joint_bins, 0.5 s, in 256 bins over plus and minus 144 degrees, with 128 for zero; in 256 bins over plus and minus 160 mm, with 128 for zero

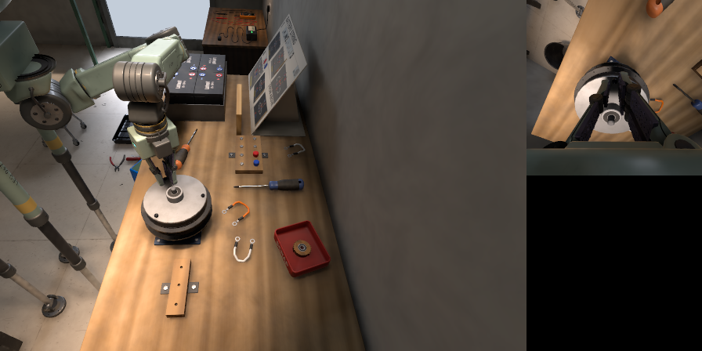R joints -19 106 69 113 67 102 143, 538 -269 118, 0 0 -100, 88 47 0, 14. Torso joints 596. Camera 649 -766 636, 18 66 -73, 98 -19 7

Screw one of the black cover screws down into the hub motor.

125 133 131 128 124 123 75 30 128
